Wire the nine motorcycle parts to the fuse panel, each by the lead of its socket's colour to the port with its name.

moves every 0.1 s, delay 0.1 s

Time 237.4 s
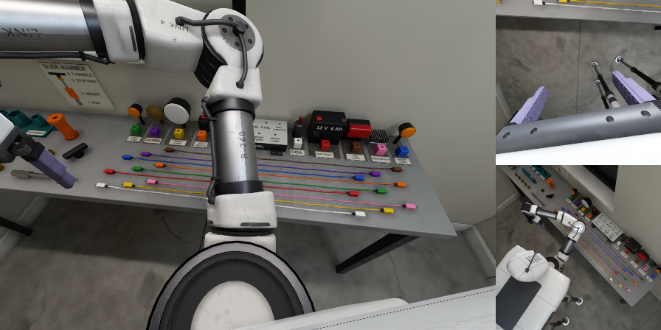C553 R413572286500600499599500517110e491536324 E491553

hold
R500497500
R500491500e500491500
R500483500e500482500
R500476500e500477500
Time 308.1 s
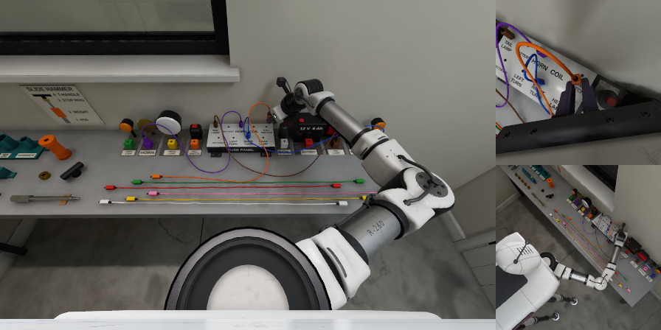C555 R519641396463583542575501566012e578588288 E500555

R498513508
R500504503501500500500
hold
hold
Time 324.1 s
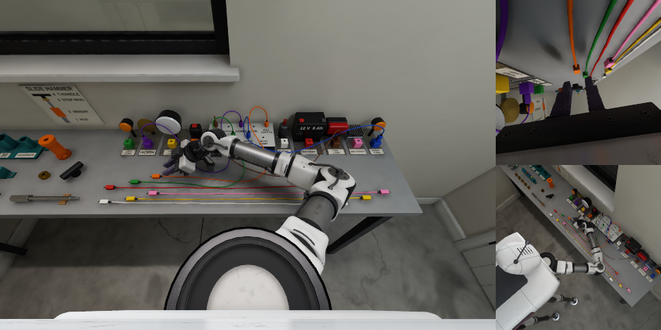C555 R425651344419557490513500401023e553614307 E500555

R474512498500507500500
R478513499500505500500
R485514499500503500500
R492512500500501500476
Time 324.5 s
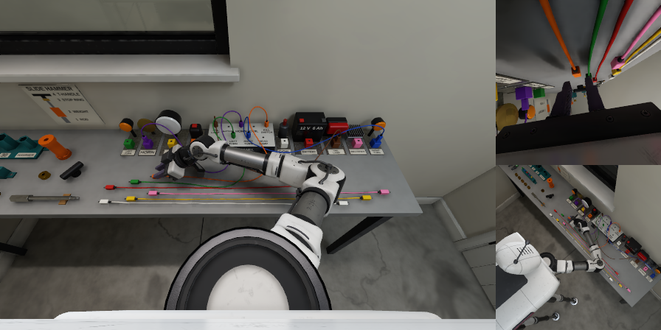C555 R415655343418557497504500400023e547615311 E500555

R497508500
hold
R500500500
R500498501500500499500
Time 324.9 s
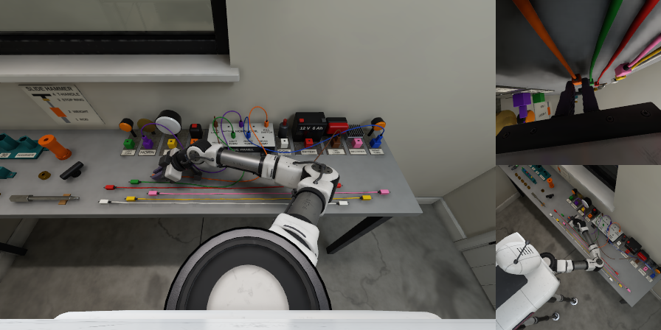C555 R413659343418557497503500400013e545616311 E500555

R504487506500498494500
R509475512501495487500
R513467517502491481500
R516466520503488477500
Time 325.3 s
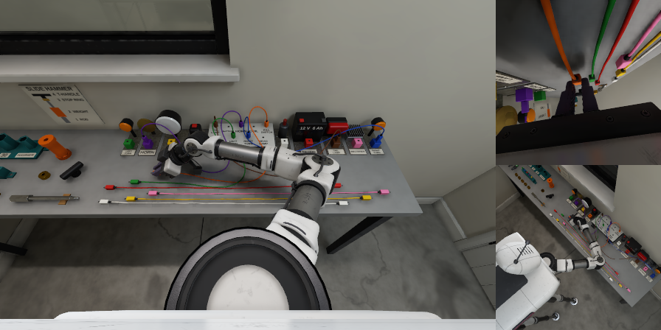C555 R415654345424564495507500400012e544608316 E500555

R516469520504486474500
R516474520506485474500
R516479519507484474500
R517484519508484474500
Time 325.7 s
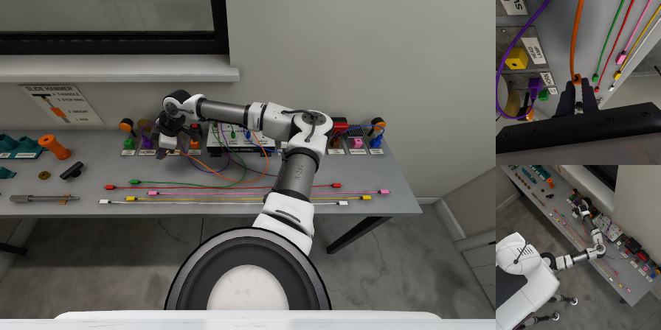C555 R421641354453588488526501404012e533584328 E500555

R516487519510484475500
R516489519512484476500
R516491519514484477500
R517493518515484478500
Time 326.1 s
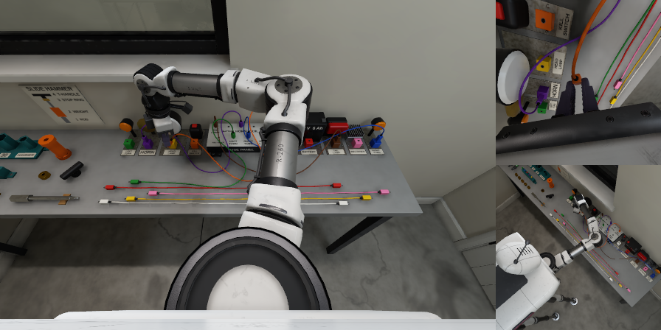C555 R429635362490599495549500413012e519567332 E500555

R517495519516484478500
R517497520517484479500
R518502520518484481500
R518509520518484483500
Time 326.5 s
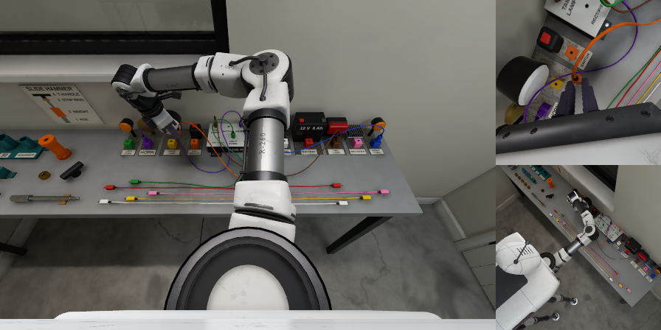C555 R436633370520596519569500427012e508556332 E500555

R515521518515488487500
R511531515510492492500
R507532510506495496500
R505525507503497498500
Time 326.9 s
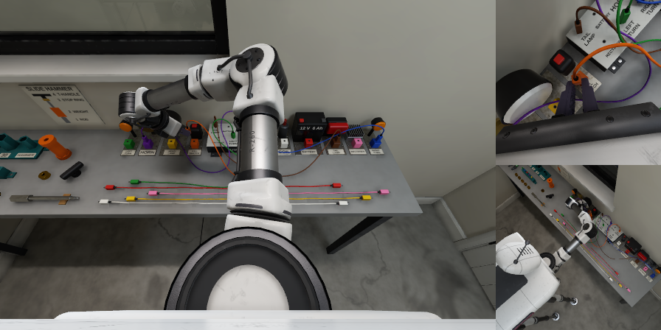C555 R442641378532584544581500441012e505556333 E500555

R503514503
hold
hold
hold
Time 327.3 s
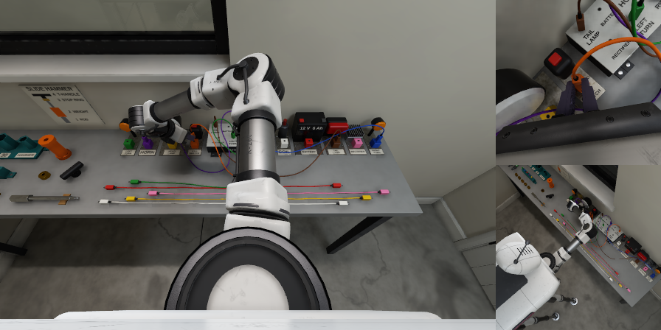C555 R444648380533582547582500443012e504559333 E500555

R500500500
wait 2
R500504499
R500507499
R500509499
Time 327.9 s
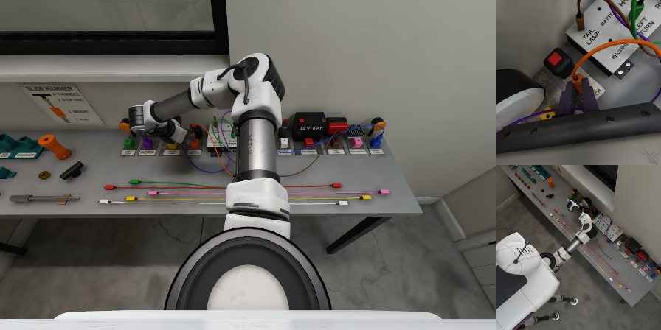C555 R444649380533582547582500443012e504560333 E500555

R500509499
R500506500
hold
R500505500
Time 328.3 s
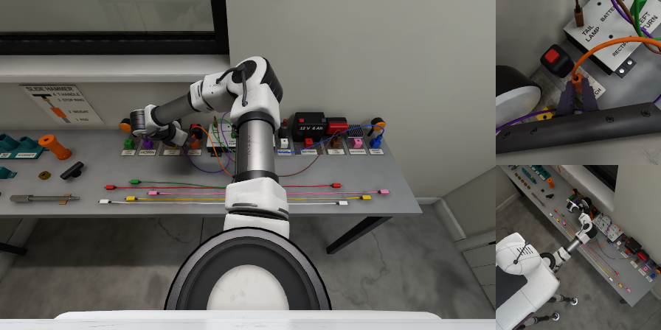C555 R443651380533582548582500443012e503561334 E500555

hold
hold
hold
R501509501
